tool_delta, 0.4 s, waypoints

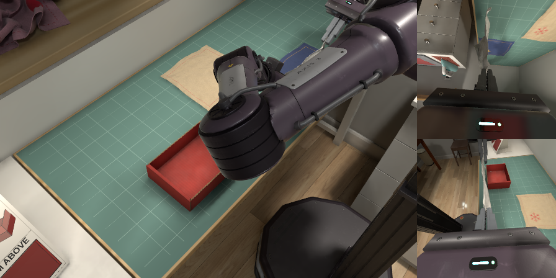R 355 709 912, -54 59 -60, -75 -1 67, 3. L 205 709 747, 52 61 59, -75 -1 67, 2. Base. Camera 979, 2 79 61, 100 -3 0

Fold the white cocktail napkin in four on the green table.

R500500501500499500503 L501501500500500500498 B500501500
